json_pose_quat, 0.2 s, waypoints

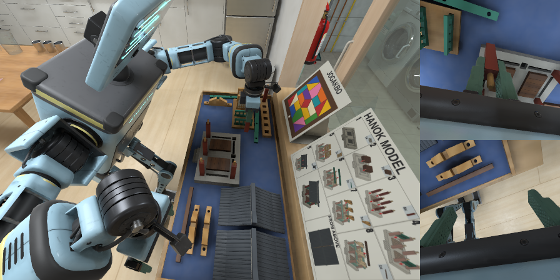R 402 -363 1030, 0 0 -100, -1 -100 0, 110. L 543 161 966, 0 0 -100, 15 -99 0, 17. Base. Camera 549 -438 1506, -18 62 -76, 96 27 -1
{"right": {"position": [0.402, -0.363, 1.030], "rotation": [0.002, -1.000, 0.005, -0.001], "gripper": 0.110}, "left": {"position": [0.543, 0.161, 0.966], "rotation": [0.000, -0.997, -0.075, -0.002], "gripper": 0.017}, "base": [0.000, 0.000, 0.000]}

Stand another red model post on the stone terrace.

{"left": {"position": [0.530, 0.110, 0.963], "rotation": [-0.001, -0.997, -0.074, -0.002], "gripper": 0.000}}
